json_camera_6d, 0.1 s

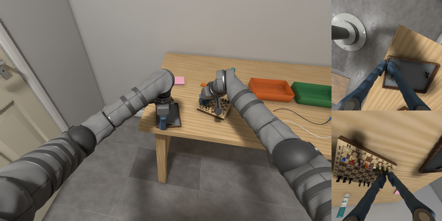R 191 -44 875, -14 27 95, -97 15 -18, 4. L -13 69 787, 0 70 71, -6 -71 70, 3. Camera 629, 0 -70 -71
{"right": {"position": [0.191, -0.044, 0.875], "rotation": [0.192, 0.951, -0.243, -0.972, 0.150, -0.182], "gripper": 0.004}, "left": {"position": [-0.013, 0.069, 0.787], "rotation": [-0.998, 0.042, -0.043, -0.060, -0.709, 0.703], "gripper": 0.003}}

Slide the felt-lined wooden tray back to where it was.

{"right": {"position": [0.191, -0.042, 0.877], "rotation": [0.192, 0.951, -0.244, -0.972, 0.149, -0.182], "gripper": 0.005}, "left": {"position": [-0.002, 0.057, 0.799], "rotation": [-0.998, 0.043, -0.043, -0.061, -0.712, 0.699], "gripper": 0.000}}
